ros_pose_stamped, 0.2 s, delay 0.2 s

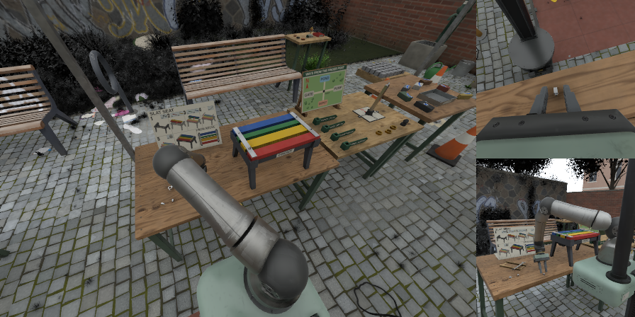R 476 121 31, -52 10 -85, 19 98 0, 29. Camera 6 121 862, 62 -25 -75, -37 -93 0
pose: {position: {x: 0.4763, y: 0.1211, z: 0.0310}, orientation: {x: -0.092, y: -0.956, z: -0.028, w: 0.277}}
gripper: {position: 0.0291}

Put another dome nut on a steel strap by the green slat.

pose: {position: {x: 0.4763, y: 0.1212, z: 0.0175}, orientation: {x: -0.054, y: -0.959, z: -0.016, w: 0.278}}
